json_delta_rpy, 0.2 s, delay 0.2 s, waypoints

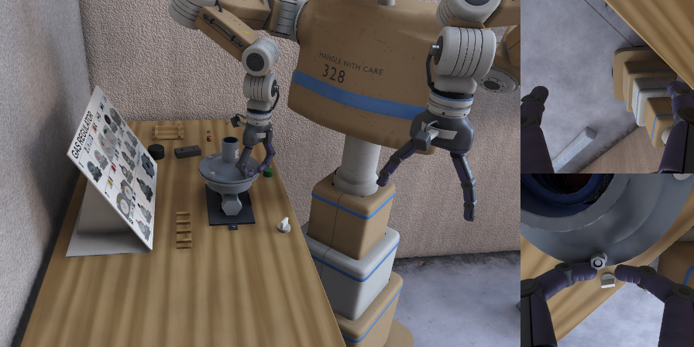R 264 -159 121, 1 1 -100, -100 8 0, 17, tips 0 -18 131, 0 15 130. L 398 296 320, 0 0 -100, 0 -100 0, 126, tips 0 75 146, 0 -74 147. Base. Camera 1083 472 714, -69 -52 -49, -62 78 5

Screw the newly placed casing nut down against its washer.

{"right": {"position": {"x": -3.4, "y": -18.1, "z": -2.0}, "rotation": {"roll": 0.2, "pitch": -0.1, "yaw": -0.3}, "grip": 0.02, "thumb": {"thumb_x": 0.0, "thumb_y": 4.0, "thumb_z": -1.0}, "index": {"index_x": 0.0, "index_y": 1.2, "index_z": 0.4}}, "left": {"position": {"x": -0.3, "y": -2.8, "z": 0.0}, "rotation": {"roll": 0.1, "pitch": -0.1, "yaw": 0.0}}, "base": {"forward": -0.3, "left": -0.6, "turn_left": 0.0}}
